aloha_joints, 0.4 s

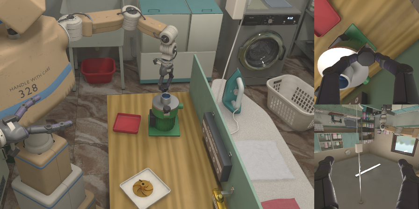R joints 40 65 0 118 -51 39 0, 363 -210 620, 23 97 -7, -97 24 4, 126, tips 0 -74 146, 0 74 147. L joints 85 68 -102 66 -74 5 -12, 349 584 203, 0 0 -100, 19 98 0, 29, tips 0 22 146, 0 -23 146. Torso joints 705. Base. Camera 926 -704 1226, -34 70 -63, 88 47 5
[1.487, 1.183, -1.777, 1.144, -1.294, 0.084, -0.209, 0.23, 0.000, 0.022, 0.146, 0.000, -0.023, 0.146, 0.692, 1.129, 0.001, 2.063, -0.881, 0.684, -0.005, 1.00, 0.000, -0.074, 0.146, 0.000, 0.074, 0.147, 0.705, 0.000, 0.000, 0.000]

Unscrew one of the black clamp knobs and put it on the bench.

[1.414, 1.188, -1.649, 1.126, -1.337, 0.045, 0.675, 0.11, 0.000, 0.003, 0.138, 0.000, 0.005, 0.134, 0.695, 1.129, -0.002, 2.061, -0.882, 0.684, -0.004, 1.00, 0.000, -0.074, 0.146, 0.000, 0.074, 0.147, 0.704, 0.000, 0.000, 0.000]
